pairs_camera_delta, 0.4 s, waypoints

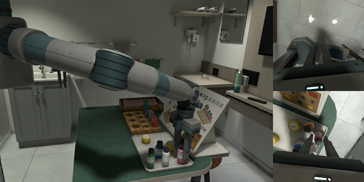R 184 256 817, -3 96 28, 47 26 -84, 44. L -547 -35 1472, -2 96 28, 79 -15 60, 22. Base. Camera 525, 2 -96 -28

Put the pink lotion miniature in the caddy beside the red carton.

R: position x=-1 y=+0 z=+2 rotation rx=+0.0 ry=+0.0 rz=-0.1 | L: position x=+0 y=+0 z=+0 rotation rx=-0.1 ry=+0.0 rz=+0.0 | base forward=+0 left=+0 turn_left=+0.0
